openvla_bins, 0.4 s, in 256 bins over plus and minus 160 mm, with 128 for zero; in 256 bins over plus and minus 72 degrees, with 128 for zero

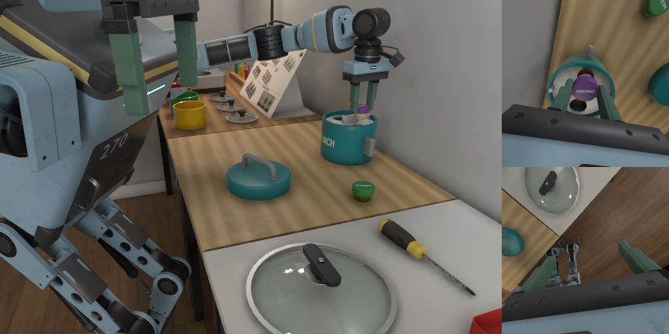R -92 -86 397, 2 90 43, -26 42 -87, 110. L 296 -162 983, 2 90 43, -91 19 -36, 42. Base. Camera 438, -2 -90 -43

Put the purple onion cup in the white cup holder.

128 128 128 128 128 128 255 127 134 131 128 128 128 85 128 128 128
